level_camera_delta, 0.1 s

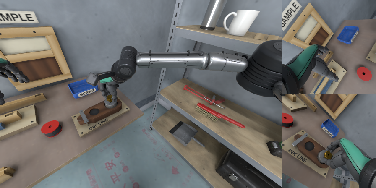R -112 315 339, 1 100 0, -73 1 68, 23, tips 14 28 124, 25 66 126, 6 66 126, -10 40 60, -21 40 54. L -401 235 271, 0 100 0, 23 0 -97, 96, tips 15 12 123, 21 -106 124, 4 -106 125, -13 -107 122, -28 -104 102. Base. Camera 392, 5 64 77, 100 -7 0

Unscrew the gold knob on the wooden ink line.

R498499498499454502485t503515496i498488497m499491496r500501497l500501498 L500500499 B500500500
